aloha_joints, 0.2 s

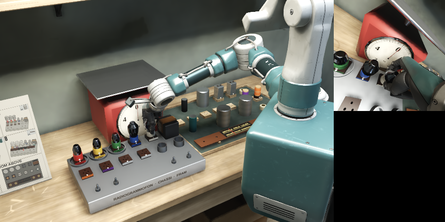R joints 97 51 -113 104 52 -77 103, 582 -248 96, 1 0 -100, 76 -65 1, 22, tips 14 27 124, 24 64 125, 5 65 124, -10 43 56, -22 42 51. Torso joints 723. Base. Camera -49 640 779, 46 -74 -49, -86 -52 -3
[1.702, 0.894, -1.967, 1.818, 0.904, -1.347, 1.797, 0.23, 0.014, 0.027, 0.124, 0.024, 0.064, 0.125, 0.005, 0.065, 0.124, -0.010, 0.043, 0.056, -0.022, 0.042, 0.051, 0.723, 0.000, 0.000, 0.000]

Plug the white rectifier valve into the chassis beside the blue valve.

[1.671, 0.888, -1.978, 1.806, 0.885, -1.329, 1.811, 0.07, 0.018, 0.053, 0.116, 0.022, 0.053, 0.122, 0.005, 0.053, 0.120, -0.010, 0.043, 0.056, -0.021, 0.041, 0.052, 0.723, 0.000, 0.000, 0.000]
